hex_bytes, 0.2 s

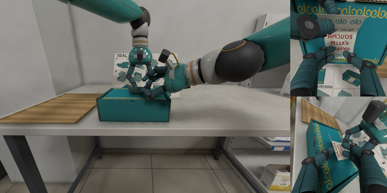R 4 73 359, -71 31 63, 32 -66 68, 19, tips 0 -20 146, 12 17 146, -12 16 146. L -17 95 432, 0 100 1, -100 0 3, 20, tips 0 19 145, 12 -18 147, -12 -17 146. Base. Head 5 18. Camera 195, 0 30 95, 100 0 0

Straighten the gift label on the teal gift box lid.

8237D67B3800800800DB1800800800800800800800800800800800800800800800D21800800800800800800800800800800800800800800
